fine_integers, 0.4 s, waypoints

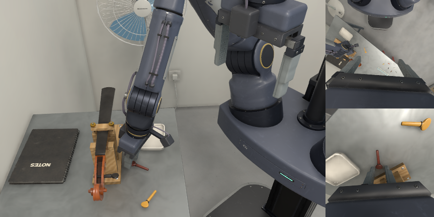R 456 -260 20, 15 -15 -98, 89 44 7, 29. L 377 14 420, 0 0 -100, 0 100 0, 110. Camera 743 254 687, -48 -61 -63, -78 62 -1
45563,-25951,2022,15513,24863,-716,2864,37750,1412,41992,14,-31396,-18,11000

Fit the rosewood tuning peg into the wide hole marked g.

45575,-25973,1358,15490,24858,-736,0,37700,1404,42010,13,-31407,-10,11000
